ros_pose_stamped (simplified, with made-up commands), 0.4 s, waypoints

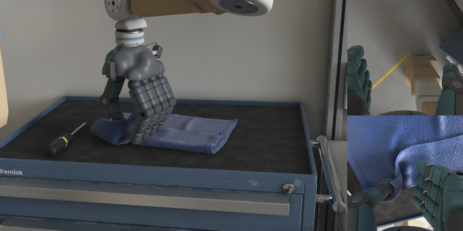R 315 -540 44, -1 1 -100, -91 -41 0, 41, tips 0 -35 180, 43 32 184, 14 32 184, -14 32 184, -43 32 184. L 652 241 98, 0 0 -100, 0 -100 0, 156, tips 0 97 180, 43 -93 183, 14 -93 183, -14 -93 183, -43 -93 183. Camera -586 -41 407, 79 -53 -32, -57 -82 -3
right_pose: {position: {x: 0.3147, y: -0.5404, z: 0.0437}, orientation: {x: -0.838, y: 0.545, z: 0.005, w: 0.001}}
right_gripper: {position: 0.0408}
right_thumb: {thumb_x: 0.0000, thumb_y: -0.0349, thumb_z: 0.1803}
right_index: {index_x: 0.0427, index_y: 0.0317, index_z: 0.1838}
right_middle: {middle_x: 0.0142, middle_y: 0.0317, middle_z: 0.1838}
right_ring: {ring_x: -0.0142, ring_y: 0.0317, ring_z: 0.1838}
right_little: {little_x: -0.0427, little_y: 0.0317, little_z: 0.1838}
left_pose: {position: {x: 0.6515, y: 0.2411, z: 0.0980}, orientation: {x: -1.000, y: 0.000, z: 0.001, w: 0.001}}
left_gripper: {position: 0.1564}
left_thumb: {thumb_x: 0.0000, thumb_y: 0.0966, thumb_z: 0.1802}
left_index: {index_x: 0.0427, index_y: -0.0934, index_z: 0.1834}
left_middle: {middle_x: 0.0142, middle_y: -0.0934, middle_z: 0.1834}
left_ring: {ring_x: -0.0142, ring_y: -0.0934, ring_z: 0.1834}
left_little: {little_x: -0.0427, little_y: -0.0934, little_z: 0.1834}

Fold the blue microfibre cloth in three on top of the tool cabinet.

right_pose: {position: {x: 0.3082, y: -0.5439, z: 0.0567}, orientation: {x: -0.840, y: 0.543, z: 0.007, w: 0.001}}
right_gripper: {position: 0.0420}
right_thumb: {thumb_x: 0.0000, thumb_y: -0.0358, thumb_z: 0.1802}
right_index: {index_x: 0.0427, index_y: 0.0318, index_z: 0.1839}
right_middle: {middle_x: 0.0142, middle_y: 0.0318, middle_z: 0.1839}
right_ring: {ring_x: -0.0142, ring_y: 0.0318, ring_z: 0.1839}
right_little: {little_x: -0.0427, little_y: 0.0318, little_z: 0.1839}
left_pose: {position: {x: 0.6520, y: 0.2413, z: 0.0978}, orientation: {x: -1.000, y: 0.000, z: 0.001, w: 0.001}}
